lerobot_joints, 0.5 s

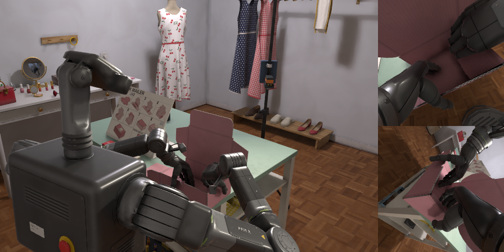R joints 51 38 -44 106 62 -63 -41, 534 -113 850, 46 -3 -89, 16 99 5, 54, tips 15 11 124, 21 83 125, 4 76 125, -12 76 122, -28 75 109. L joints 64 24 -61 101 50 -83 60, 496 13 833, -25 -22 -94, -96 16 21, 96, tips 16 7 124, 21 -104 125, 5 -105 125, -13 -104 122, -28 -102 103. Torso joints 228. Base. Camera -402 -549 1516, 80 47 -37, 51 -86 0
{"right_j1.pos": 51.4, "right_j2.pos": 38.4, "right_j3.pos": -44.5, "right_j4.pos": 106.4, "right_j5.pos": 61.7, "right_j6.pos": -63.4, "right_j7.pos": -41.2, "right_grip.pos": 56, "right_thumb_x.pos": 14.8, "right_thumb_y.pos": 10.9, "right_thumb_z.pos": 124.3, "right_index_x.pos": 20.6, "right_index_y.pos": 82.9, "right_index_z.pos": 125.1, "right_middle_x.pos": 3.8, "right_middle_y.pos": 76.1, "right_middle_z.pos": 125.1, "right_ring_x.pos": -12.2, "right_ring_y.pos": 75.6, "right_ring_z.pos": 122.1, "right_little_x.pos": -27.8, "right_little_y.pos": 75.4, "right_little_z.pos": 108.9, "left_j1.pos": 64.0, "left_j2.pos": 24.2, "left_j3.pos": -60.9, "left_j4.pos": 100.7, "left_j5.pos": 49.5, "left_j6.pos": -83.5, "left_j7.pos": 60.2, "left_grip.pos": 100, "left_thumb_x.pos": 15.8, "left_thumb_y.pos": 6.7, "left_thumb_z.pos": 123.5, "left_index_x.pos": 21.2, "left_index_y.pos": -104.0, "left_index_z.pos": 124.8, "left_middle_x.pos": 4.6, "left_middle_y.pos": -105.2, "left_middle_z.pos": 125.3, "left_ring_x.pos": -12.8, "left_ring_y.pos": -104.5, "left_ring_z.pos": 121.7, "left_little_x.pos": -27.6, "left_little_y.pos": -102.2, "left_little_z.pos": 103.5, "t1.pos": 228.3, "forward.pos": 0.0, "left.pos": 0.0, "turn_left.pos": 0.0}

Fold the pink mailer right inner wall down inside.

{"right_j1.pos": 58.0, "right_j2.pos": 34.5, "right_j3.pos": -49.6, "right_j4.pos": 100.3, "right_j5.pos": 61.7, "right_j6.pos": -75.5, "right_j7.pos": -39.5, "right_grip.pos": 38, "right_thumb_x.pos": 15.5, "right_thumb_y.pos": 22.5, "right_thumb_z.pos": 123.3, "right_index_x.pos": 20.5, "right_index_y.pos": 76.0, "right_index_z.pos": 125.1, "right_middle_x.pos": 3.8, "right_middle_y.pos": 72.4, "right_middle_z.pos": 125.1, "right_ring_x.pos": -12.1, "right_ring_y.pos": 71.5, "right_ring_z.pos": 121.1, "right_little_x.pos": -27.9, "right_little_y.pos": 73.4, "right_little_z.pos": 109.0, "left_j1.pos": 63.4, "left_j2.pos": 23.9, "left_j3.pos": -61.0, "left_j4.pos": 98.9, "left_j5.pos": 51.1, "left_j6.pos": -83.5, "left_j7.pos": 59.5, "left_grip.pos": 99, "left_thumb_x.pos": 15.2, "left_thumb_y.pos": 5.9, "left_thumb_z.pos": 123.5, "left_index_x.pos": 21.2, "left_index_y.pos": -104.1, "left_index_z.pos": 125.1, "left_middle_x.pos": 1.5, "left_middle_y.pos": -107.1, "left_middle_z.pos": 125.2, "left_ring_x.pos": -13.0, "left_ring_y.pos": -99.9, "left_ring_z.pos": 123.3, "left_little_x.pos": -28.1, "left_little_y.pos": -103.8, "left_little_z.pos": 103.0, "t1.pos": 227.7, "forward.pos": 0.0, "left.pos": -0.1, "turn_left.pos": 0.0}
